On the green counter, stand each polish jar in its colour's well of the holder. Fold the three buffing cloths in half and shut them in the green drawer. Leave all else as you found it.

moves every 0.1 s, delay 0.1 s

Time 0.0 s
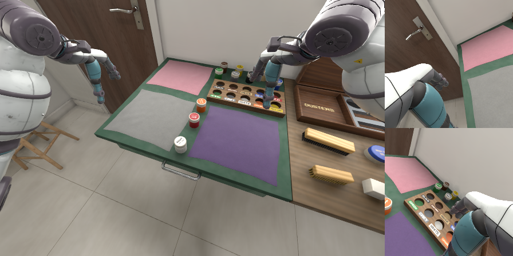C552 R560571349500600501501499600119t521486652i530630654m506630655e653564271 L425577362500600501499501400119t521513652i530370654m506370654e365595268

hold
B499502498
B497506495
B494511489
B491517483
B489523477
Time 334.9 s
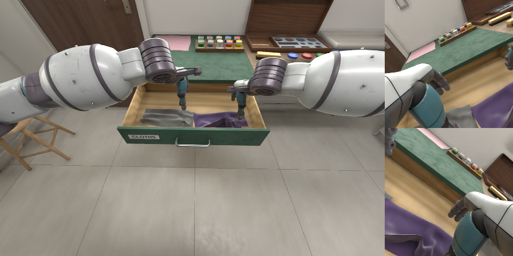C552 R554610368506600503501497600103t521496653i530619655m506619654e650535283 L496596369515599506500506400093t521499654i530386655m505386654e377557303

R504512500505500496500t500492498i500507499m500509500 L524524496504500491500t501511499i500489500m500489500
R503513500505499497500t500496499i500505499 L520528496504499492500t501509498m500489500e505524495
R502512500504499498500i500504499m500502500 L516531496503499494500i500494499
R502512500503500498500 L512531497502500496500
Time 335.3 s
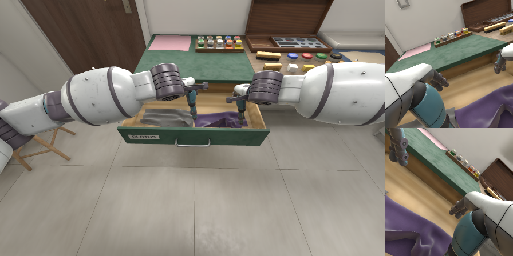C552 R556614369511599510500490599119t521487652i530629654m506630654e651538283 L506606368526596511501511401119t522511652i530373654m505372655e380567302

R501511500 L510530497
R500510500 L508526498500500498500t500501500e505515497
R500507500 L506520499e504510499
R500506500 L504514499
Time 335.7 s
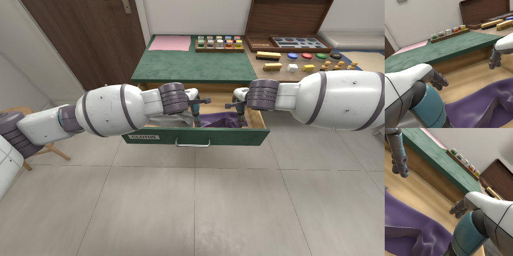C552 R556618369512599512500488599119t521486652i530630653m506630654e650540283 L510617367529595512501512401119t522514652i530371654m505370655e382575300

L502507499
hold
hold
hold
hold
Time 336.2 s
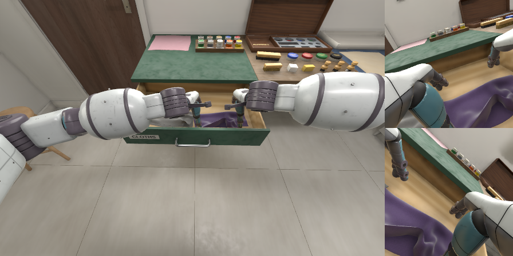C552 R556619369512599512500488599119t521486652i530630653m506630654e650541283 L510619367530595512501512401119t522514652i530371654m505370655e383576300

R500504499 L500504500
R500508499e499500501 L501507500
R500512500 L501511500
R500512501 L501512501
R500513500 L500513500
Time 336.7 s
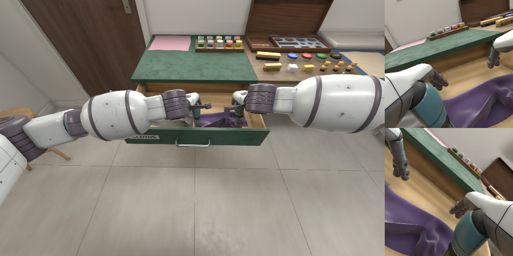C552 R556622369512599512500488599119t521486652i530630653m506630654e650542283 L511622367529595512501512401119t522514652i530371654m505370654e383578300

R500510500 L501510500
R500506500
L501502500
L500500500
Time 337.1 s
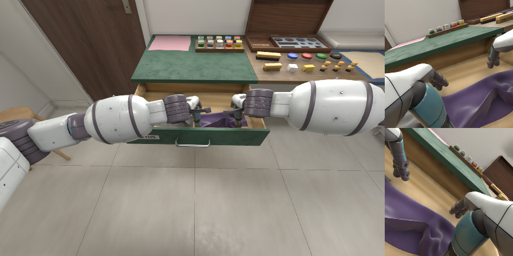C552 R556626369512599512500488599119t521486652i530630653m506630654e649544284 L511626367529595512501512401119t522514652i530371654m505370654e384580299

hold
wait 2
R500501500 L500501500
L500502500
R500502500 L501502500
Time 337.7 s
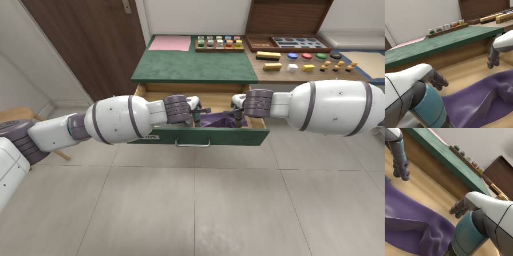C552 R556627369512599512500488599119t521486652i530630653m506630654e649544284 L511626367529595512501512401119t522514652i530371654m505370654e384580299

hold
R501502500 L501501500
L500502500
L500502500
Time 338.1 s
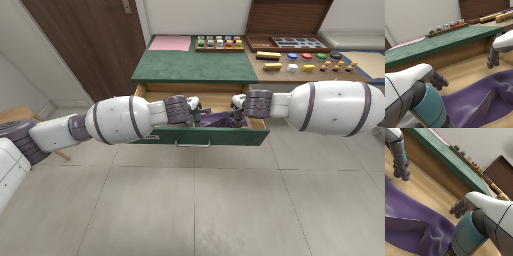C552 R556627369512599512500488599119t521486652i530630653m506630654e649544284 L511627367529595512501512401119t522514652i530371654m505370654e384580299

R500501500 L500502500
R500502500
L501502500
R500501501 L501501501
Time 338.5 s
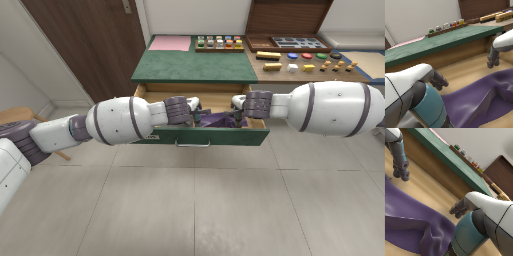C552 R557628369512599512500488599119t521486652i530630653m506630654e649544284 L511628367529595512501512401119t522514652i530371654m505370654e384581299

R500501501
hold
L500500500
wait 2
L500501500
R500502500 L501502500
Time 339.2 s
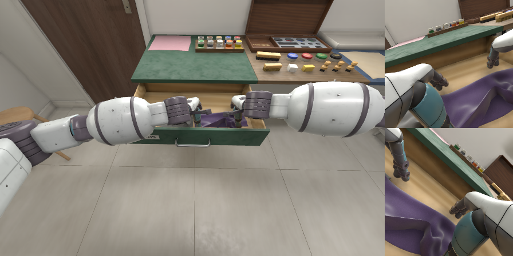C552 R557628369512599512500488599119t521486652i530630653m506630654e649545284 L511628367529595512501512401119t522514652i530371654m505370654e384581299

L501503500
R500503500
L500502501
R501502500t501500500
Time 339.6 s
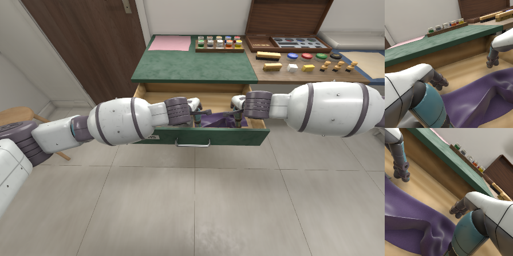C552 R557628369512599512500488599119t521486652i530630653m506630654e649545284 L512629367530595512501512401119t522514652i530371654m505370654e385582299

hold
R501501500
hold
R500502500 L500502500t499499500
hold
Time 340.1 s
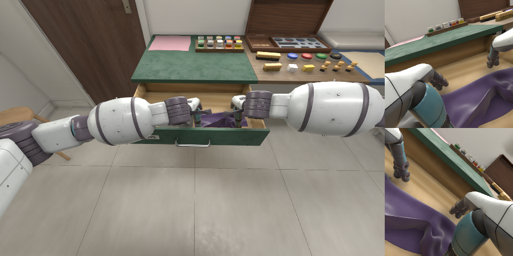C552 R557628369512599512500488599119t521486652i530630653m506630654e649545284 L512629368530595511501511401119t522514652i530371654m505370654e385582299

hold
Rt501499500
R501502501
R502501501 L500501501
R504501501 L499501501
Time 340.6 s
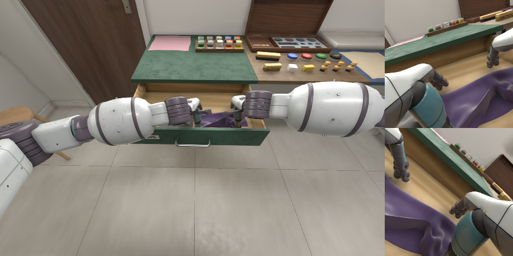C552 R557628369512599511500488599119t521486652i530630653m506630654e649545284 L512629368530595511501511401119t522514651i530371654m505370654e385582299

R506501502 L498502502t499498500
R507501503t500501500 L497502502
R508501503 L497501503
R508500504 L497501503t498497500
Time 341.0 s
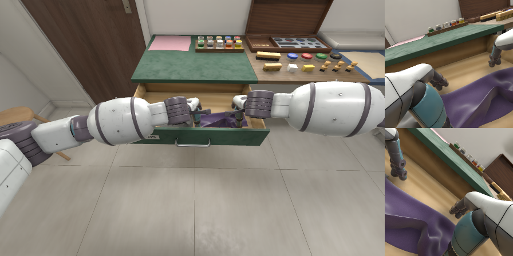C552 R558628370512599511501488599119t522485651i530630653m506630654e650545283 L511629368530595511501511401119t522514651i530371654m505370654e384582299

R508500504t499502501 L497502503
R507500505 L496502502t499497500
R507500504 L496502503t499494502
R507500505 L496502503
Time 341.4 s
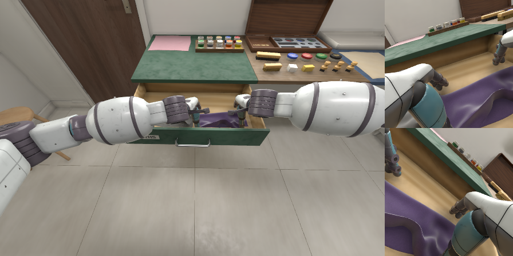C552 R561628371512599512500488599119t522486652i530630653m506630654e651544281 L510629369530595511502511401119t522512651i530371654m505370654e384581298

R507500505t500501500 L497502503
R507500505 L496503503t497496501
R507500505 L496502503t497497500
R506501505t500500501 L496502502
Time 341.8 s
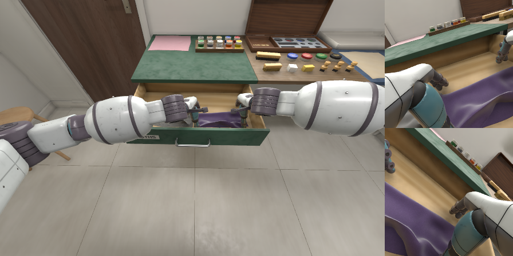C552 R564628373512599512500488599119t521487652i530630653m506630654e652544280 L509629370530595511502511401119t523510652i530371654m505370654e383581298

R505501505t500499500 L497502502t496498500
R504501504 L497503501
R503501503 L498503501t496498500
hold
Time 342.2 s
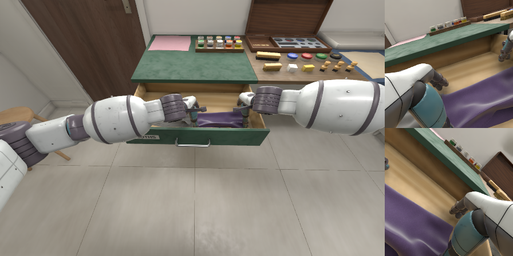C552 R566628375512599512500488599119t522486652i530630653m506630654e652544280 L508629371530595511502511401119t523510652i530371654m505370654e382581297

L499503501
Rt500501500
Lt496498500
hold
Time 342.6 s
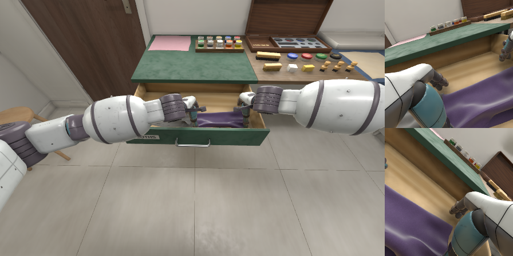C552 R567628375512599512501488599119t522485652i530630653m506630654e652544280 L507629371530595511502511401119t523510652i530371654m505370654e382581297

hold
Rt500501501 Lt496498500
hold
hold
hold
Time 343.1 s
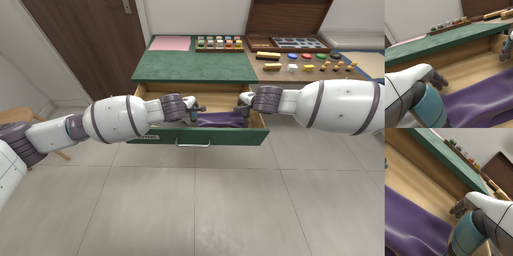C552 R567628375512599512500488599119t522486652i530630653m506630654e652544280 L507629371530595511502511401119t522509652i530371654m505370654e382581297

Rt500501500
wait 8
Rt499499499
Rt499497498
Rt499496498
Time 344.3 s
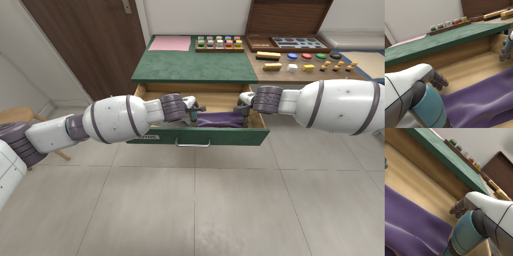C552 R567628375512599512500488599119t521486651i530630653m506630654e652544280 L507629371530595511502511401119t522509652i530371654m505370654e382581297

Rt499495498
Rt500499501
Rt501502502
Rt501504502
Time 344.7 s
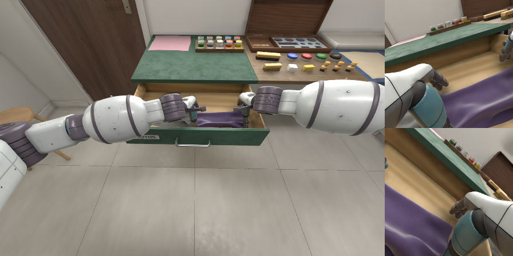C552 R567628375512599512500488599119t521483650i530630653m506630654e652544280 L507629371530595511502511401119t522509652i530371654m505370654e382581297

R500501501
hold
Rt501502501
hold
hold
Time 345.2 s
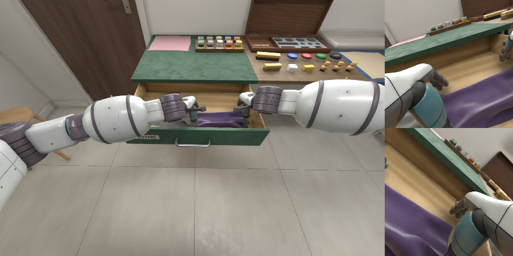C552 R567628375512599512500488599119t521485652i530630653m506630654e652544280 L507629371530595511502511401119t522509652i530371654m505370654e382581297

hold
L499502501
R501502501 L498502501
R501502502 L497503502
R501501503 L497503503
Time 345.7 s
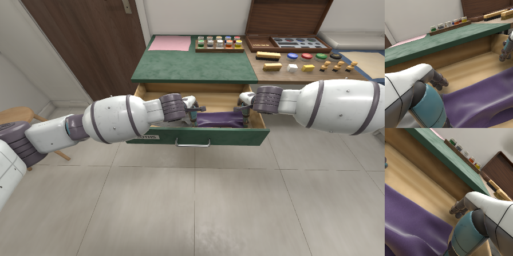C552 R567628375512599512500488599119t521486652i530630653m506630654e652544280 L507629371530595511502511401118t521509652i530371654m505370654e382580297

R501501504 L496503503
R501502504 L496503503
R501502503 L496503503t497499500
R501501503 L497503503
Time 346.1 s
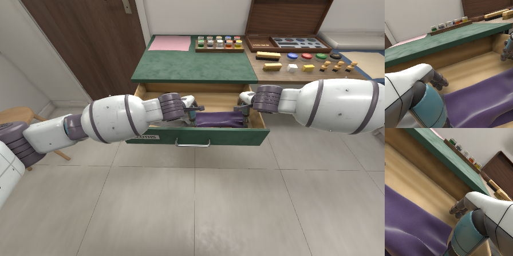C552 R567629376512599512500488599119t522486652i530630653m506630654e652544280 L506629372530595511502511401118t521509652i530371654m505370654e381580297

L497502503t498499500
R501501502
hold
R501501501t500502501
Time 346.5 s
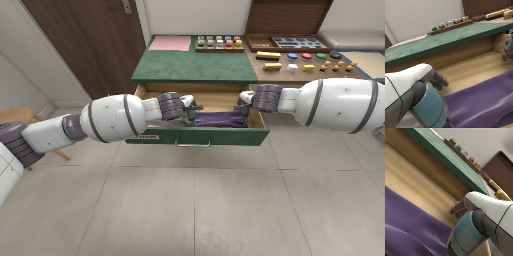C552 R567628377512599511500488599119t522486652i530630653m506630654e652544280 L505629372530595511502511401119t522509652i530371654m505370654e381580297

hold
hold
Rt499502500
hold
R500497501 L499499501
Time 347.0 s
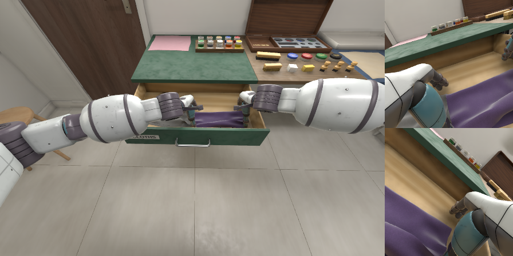C552 R567628377512599512501488599119t522486652i530630653m506630654e652544280 L505629372530595511502511401119t522509652i530371654m505370654e381580297

R500492500 L499494501
R499485500 L499487500501500501500
R498480500500500501500t500507501i500498501m500498500 L499480500t501492502i500503501m501502500
R496477500499500502500t500511501i500495501m500494500 L499477500500500503500t501490502i500506501m501506500
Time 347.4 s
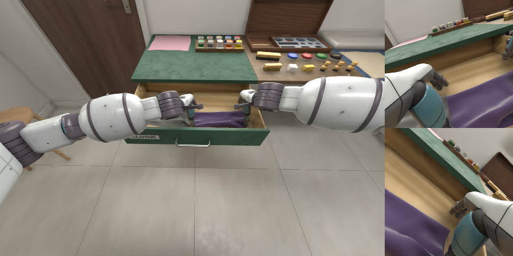C552 R567626377512599512500488599119t521488652i530630653m506630654e653543279 L505627372529595511502511401118t520508652i530371654m505370654e380579297

R494477500498500502500t500513501i500492501m500491500 L497476501498500505500t501488501i500509501m500509500e502482511
R491476500497500502500t500512500i500490500m500489500 L497476501497501507500t501490500i500510500m500511500e503478514
R490477500497500503500t500511500i500490500m500489500 L495476502497501507500t501492499m500511500e504478513
R489478499497500503500t500511500i500490500m500489500 L494477502497501508500t500492500i500505499m500511500e505480512
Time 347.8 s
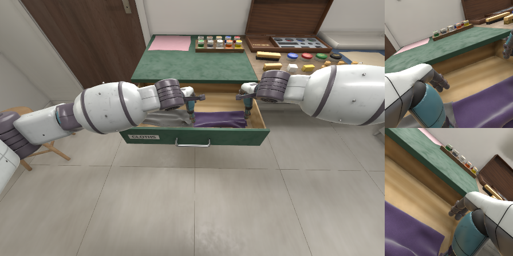C552 R565616377510599510501490599099t522502653i530621655m506621654e653539280 L503617373524597510501510401095t521496654i530382656m506378654e381573300

R489478499497500503500t500511500i500490500m500489500 L494477503497500508500t500491500i500506499m500511500e505480512
R488479499497500503500t500511500i500489500m500489500 L494478502497500507500t500489500i500509500m500511500
R490481500497500503500t500511500i500489500m500489500 L494481502497500506500t500490500i500511500m500511500
R492486500t500510500i500489500m500489500 L495484502498501504500t500491500i500511500m500511500
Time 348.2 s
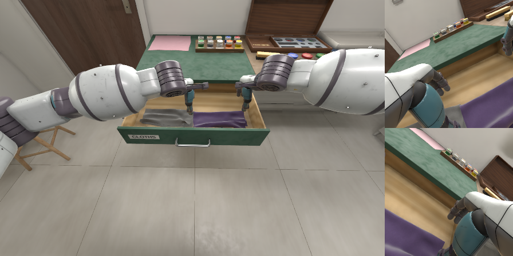C552 R560607376505600506501494600072t522515653i530608655m506607654e652535281 L501608373514599506500506400074t521485653i530390655m506392654e383565305

R495490500499500501500t500508500i500489500m500489500 L497489501499501503500t500492500i500511500m500511500
R497495500t500501500i500489500m500489500 Lt500494500i500511500m500511500
Rt500501500i500495500m500495500 Lt500499500i500510500m500505500
R500500500t500501500i500495500m500496500 L500500501t500499500i500505500m500505500
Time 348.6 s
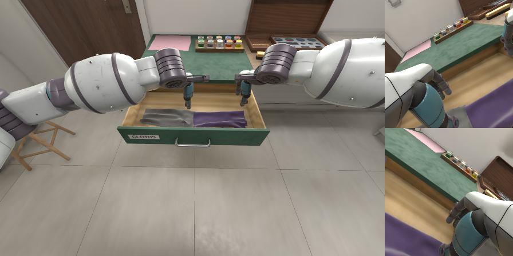C552 R558603376504600504501496600049t522525653i530594655m506594654e651534282 L499603374510599504498505400050t521475653i530404655m506406654e383562306

Lt500501500i500501500m500501500
Rt500503500i500496500 Lt501490498i500506499m500504499
Rt501515498i500489498m500494499 Lt500499500i500502500m500501500
R499499500t499500500i500499500m499500500 L499499500t500494499i500505499m500502499
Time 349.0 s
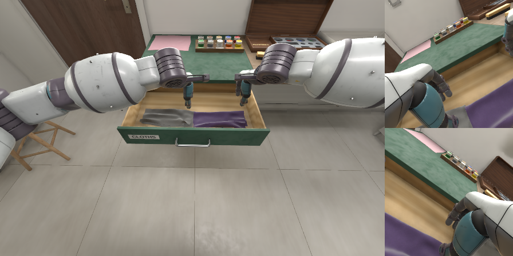C552 R558603376504600504501496600044t522526653i530589655m506590654e651534282 L499603374510599504499504400044t522474653i530409655m506410654e383562306

R497495501t500498500i500503500 L497495501t499504500i500498500m500499500
R494490503i500506501m500502501e495492506 L495490503t500502500
R490485505 L492485505m500499501
R486481506 L488481507
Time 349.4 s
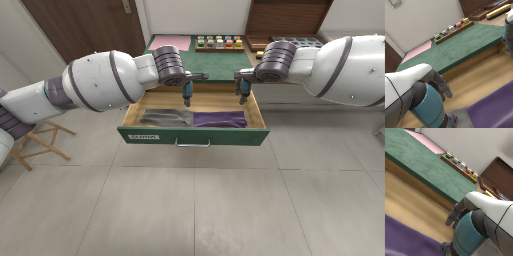C552 R557601377503600504501496600041t521527653i530589654m505589654e651533283 L498601374510599504499505400041t521472653i530411654m506411654e383561306

R482477509 L484477510e491484498
R478474512499500500500 L481474513499500501500
R472474517499500501500 L476473518
R468475522 L471475524499500501500
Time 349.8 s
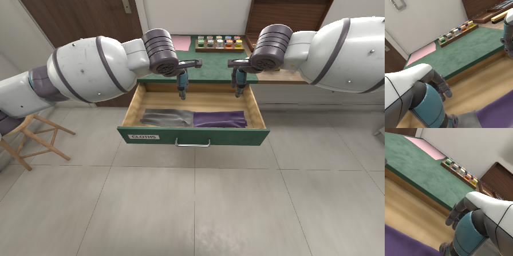C552 R550592380503600504501496600042t522527653i530589655m506589655e646529289 L492592378509599504499504400042t522473653i530411654m506410655e379555305

R464480526 L468480529500500501500
R463485528e465489531 L467485532500500502500e490486495
R462490530500500500500 L467490534
R462492532500500501500 L468491535500500501500
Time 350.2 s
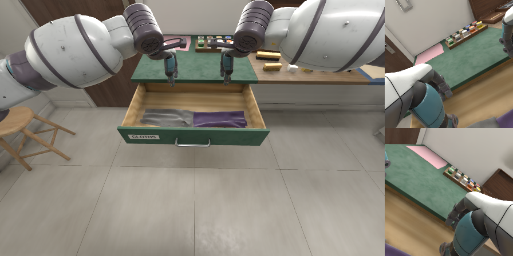C552 R537584389503600503501497600042t522527653i530589655m506589655e634525300 L480584388507600503498503400042t522473653i530411654m506410655e375550303

R462495532 L467495534499500501500
R463495533500500501500 L467495535500499502500
R463495533 L467496536500499502500e500494501
R463496533 L468497536e501493502
